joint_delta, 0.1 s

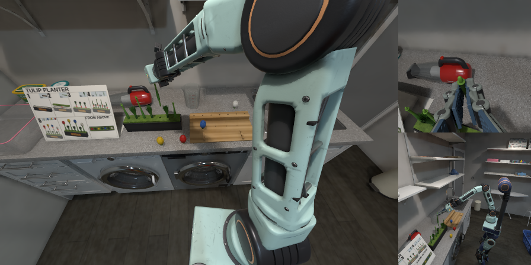R joints -16 20 24 103 94 -6 80, 593 411 318, 67 51 -54, 60 -80 0, 7. Torso joints 430. Base. Camera -4 142 652, 64 6 -77, 9 -100 0

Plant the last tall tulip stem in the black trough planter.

R485507496510462496535493 B500500500
